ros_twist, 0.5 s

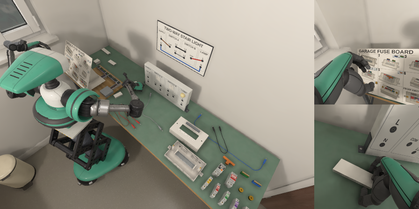R 551 -213 -3, 16 20 -97, 78 -62 0, 30, tips 16 16 107, 16 79 107, 6 44 74, -10 41 66, -21 39 60. L 289 406 344, 34 -39 -86, -92 -34 -20, 35, tips 15 -21 124, 24 -72 126, 6 -71 126, -10 -40 66, -21 -39 59. Base. Camera -281 -825 1146, 53 26 -80, 47 -89 2

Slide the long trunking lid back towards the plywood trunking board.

right_twist: {linear: {x: -0.001, y: 0.000, z: 0.007}, angular: {x: 0.00, y: 0.00, z: 0.00}}
right_gripper: {position: 0.018}
right_thumb: {thumb_x: 0.003, thumb_y: 0.018, thumb_z: -0.003}
right_index: {index_x: 0.003, index_y: -0.017, index_z: -0.003}
right_middle: {middle_x: 0.000, middle_y: 0.000, middle_z: -0.005}
right_ring: {ring_x: 0.000, ring_y: 0.000, ring_z: -0.005}
right_little: {little_x: 0.000, little_y: 0.000, little_z: -0.005}
left_twist: {linear: {x: 0.000, y: 0.000, z: 0.000}, angular: {x: 0.00, y: 0.00, z: 0.00}}
left_gripper: {position: 0.035}
left_thumb: {thumb_x: 0.000, thumb_y: 0.000, thumb_z: 0.000}
left_index: {index_x: 0.000, index_y: 0.000, index_z: 0.000}
left_middle: {middle_x: 0.000, middle_y: 0.000, middle_z: 0.000}
left_ring: {ring_x: 0.000, ring_y: 0.000, ring_z: 0.000}
left_little: {little_x: 0.000, little_y: 0.000, little_z: 0.000}
cmd_vel: {linear: {x: 0.000, y: 0.000}, angular: {z: 0.000}}
